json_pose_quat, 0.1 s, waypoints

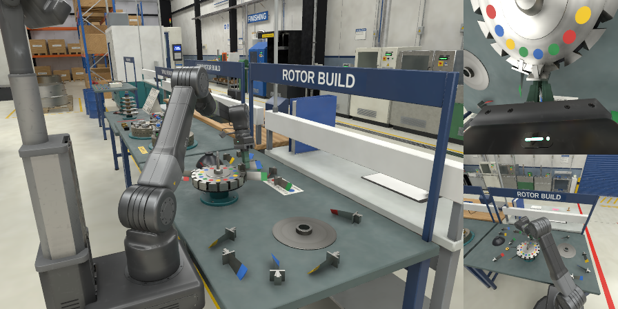R 527 382 123, 1 -25 -97, -1 97 -25, 5. Base. Camera -38 -854 593, 36 89 -29, 92 -38 -3
{"arm": {"position": [0.527, 0.382, 0.123], "rotation": [0.002, -0.005, 0.992, -0.128], "gripper": 0.005}, "base": [0.000, 0.000, 0.000]}

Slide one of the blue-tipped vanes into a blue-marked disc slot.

{"arm": {"position": [0.527, 0.382, 0.100], "rotation": [0.001, -0.010, 0.992, -0.129], "gripper": 0.000}}
